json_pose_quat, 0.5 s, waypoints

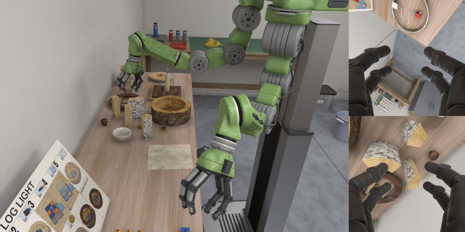R 627 -259 197, 21 -3 -98, 80 58 16, 55, tips 18 -36 146, 18 35 146, -18 35 147, -18 -35 147. L 407 620 252, 36 46 -81, -87 -14 -47, 51, tips 18 33 147, 18 -33 147, -18 -33 147, -18 33 147. Base. Camera 530 1110 779, -9 -87 -48, -100 9 3
{"right": {"position": [0.627, -0.259, 0.197], "rotation": [0.103, 0.455, 0.884, 0.036], "gripper": 0.055, "thumb": [0.018, -0.036, 0.146], "index": [0.018, 0.035, 0.146], "middle": [-0.018, 0.035, 0.147], "ring": [-0.018, -0.035, 0.147]}, "left": {"position": [0.407, 0.620, 0.252], "rotation": [0.310, -0.756, 0.576, -0.003], "gripper": 0.051, "thumb": [0.018, 0.033, 0.147], "index": [0.018, -0.033, 0.147], "middle": [-0.018, -0.033, 0.147], "ring": [-0.018, 0.033, 0.147]}, "base": [0.000, 0.000, 0.000]}

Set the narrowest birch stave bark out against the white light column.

{"right": {"position": [0.635, -0.205, 0.159], "rotation": [0.000, 0.369, 0.929, -0.002], "index": [0.018, 0.036, 0.146], "middle": [-0.018, 0.035, 0.146], "ring": [-0.018, -0.035, 0.146]}}
